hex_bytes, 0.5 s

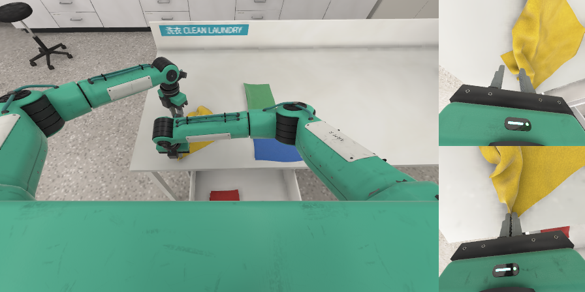R -164 669 342, 0 99 14, 100 0 2, 2. L -179 620 504, 2 99 -12, 81 -8 -58, 33. Base. Head 0 60. Camera 1493, 0 87 50, 100 0 0

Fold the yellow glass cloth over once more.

800800800800800800FFF8537BE8408558B23E1B30800800800800800
